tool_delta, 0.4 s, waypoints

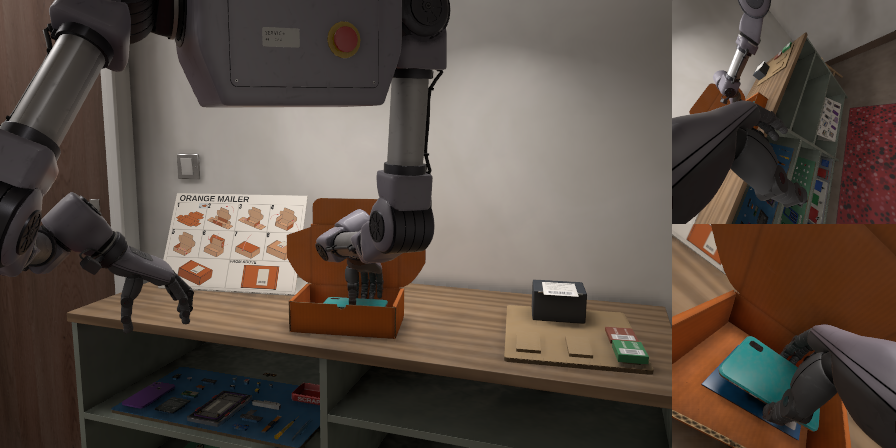R 44 439 1490, -4 100 1, 22 0 98, 67, tips 15 7 125, 24 89 126, 5 89 125, -15 89 121, -36 84 109. L -313 346 1075, 0 98 18, -91 8 -40, 80, tips 14 0 124, 25 -94 126, 5 -94 125, -15 -94 122, -37 -91 108. Base. Camera 498, 0 17 99, 100 1 0

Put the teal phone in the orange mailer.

R498500537500500500485t501521499i499488500m500494499r500496500l500500500 L500500500t500499500i500500500m500500500r500500500l500497499
